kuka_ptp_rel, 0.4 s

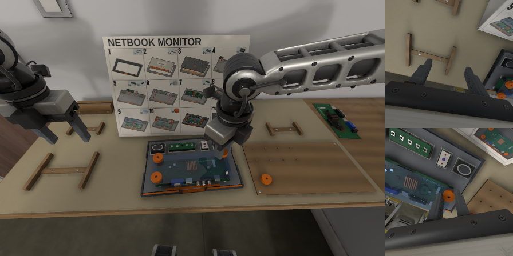R joints 104 27 -106 116 -83 76 -141, 354 -60 921, 0 0 -100, 73 -68 0, 24. L joints 127 79 -122 124 -82 89 52, 338 326 964, 0 0 -100, 15 -99 0, 70. Torso joints 383. Base. Head 4 47. Camera 119 5 1255, 68 4 -73, 7 -100 0

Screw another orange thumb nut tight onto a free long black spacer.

R: PTP_REL {A1 1.80, A2 -0.50, A3 -1.90, A4 0.15, A5 0.82, A6 -1.69, A7 38.90}
R: GRIP(14.2)
